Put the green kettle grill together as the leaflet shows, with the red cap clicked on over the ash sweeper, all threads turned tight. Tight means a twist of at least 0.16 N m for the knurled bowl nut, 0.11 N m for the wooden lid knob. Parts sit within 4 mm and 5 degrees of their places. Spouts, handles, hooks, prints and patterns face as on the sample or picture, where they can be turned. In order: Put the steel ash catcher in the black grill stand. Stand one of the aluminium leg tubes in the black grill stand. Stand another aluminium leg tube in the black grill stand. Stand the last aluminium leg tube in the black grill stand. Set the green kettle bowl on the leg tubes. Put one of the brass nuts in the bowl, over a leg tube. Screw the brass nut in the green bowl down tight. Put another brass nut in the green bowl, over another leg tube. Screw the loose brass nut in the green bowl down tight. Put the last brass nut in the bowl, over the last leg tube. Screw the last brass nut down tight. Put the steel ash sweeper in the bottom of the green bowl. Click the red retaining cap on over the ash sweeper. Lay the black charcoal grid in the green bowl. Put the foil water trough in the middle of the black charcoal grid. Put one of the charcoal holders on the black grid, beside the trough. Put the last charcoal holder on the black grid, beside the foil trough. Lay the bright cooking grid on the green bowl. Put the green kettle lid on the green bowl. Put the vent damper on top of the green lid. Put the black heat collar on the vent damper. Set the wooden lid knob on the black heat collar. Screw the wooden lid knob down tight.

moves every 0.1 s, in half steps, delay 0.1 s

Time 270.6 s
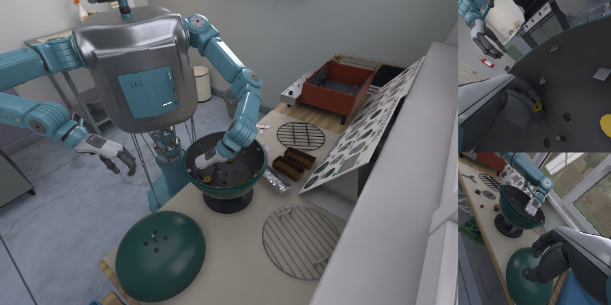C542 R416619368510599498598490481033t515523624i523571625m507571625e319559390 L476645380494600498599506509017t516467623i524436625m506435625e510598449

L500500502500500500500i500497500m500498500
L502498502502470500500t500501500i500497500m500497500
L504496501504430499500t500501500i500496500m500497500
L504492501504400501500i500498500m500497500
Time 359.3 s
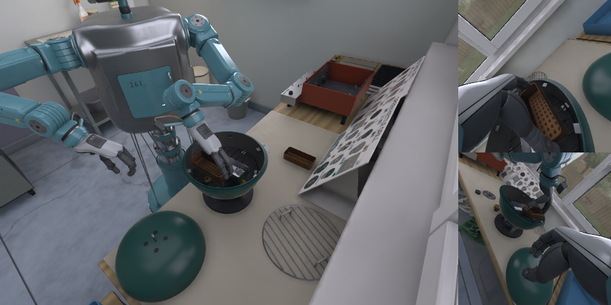C542 R416619369510599498598490481033t515523624i523571625m507571625e319559390 L481623373500600499423500563096t516523617i522387620m504389624e503599445

L502522500
L502532498
L500538500
L500534500
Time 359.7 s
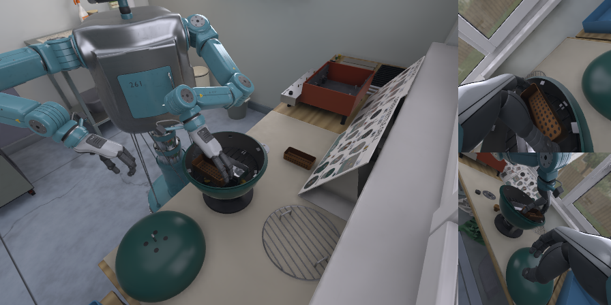C542 R416619369510599498598490481033t515523624i523571625m507571625e319559390 L481628373500600500423500563096t516523617i522387620m504389624e503601446

L502528502
L503522503
L502514502
L500508502t497498501i500507503m501507502
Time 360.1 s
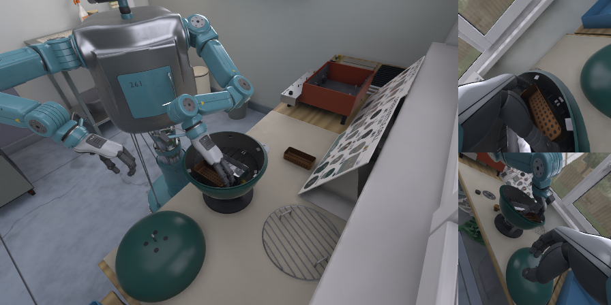C542 R416619369510599498598490481033t515523624i523571625m507571625e319559390 L481634373500600499423500563096t516523617i522387620m504389624e503603448

Lt499499500i500502501m500502501
Lt499500500i500500499m500499500
Lt501502499i500499499m500499499
Lt501503498i500499499m500499498
